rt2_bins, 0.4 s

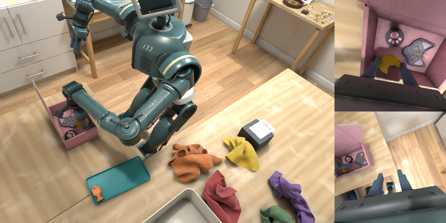R 358 -241 255, 38 0 -92, -2 -100 0, 39. L 450 54 68, 0 -1 -100, 12 -99 0, 56. Base. Camera 529 787 985, -39 -51 -76, -86 51 10

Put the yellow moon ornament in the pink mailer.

0 128 128 128 128 128 128 165 128 128 92 128 128 128 138 128 128 128
